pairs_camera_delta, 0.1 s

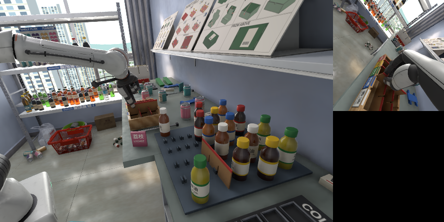R -182 -36 854, 28 79 55, -32 -46 83, 0, tips 21 57 176, 33 75 178, 8 76 177, -14 60 80, -31 59 72. Base. Camera 1219, -8 -92 -39

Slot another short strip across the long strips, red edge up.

position x=+1 y=+5 z=+3 rotation rx=+0.1 ry=+0.0 rz=-0.1 thumb thumb_x=+2 thumb_y=+22 thumb_z=-9 index index_x=-3 index_y=-12 index_z=-5 middle middle_x=-1 middle_y=-9 middle_z=-5 ring ring_x=+0 ring_y=+0 ring_z=+0 little little_x=+1 little_y=+0 little_z=+0
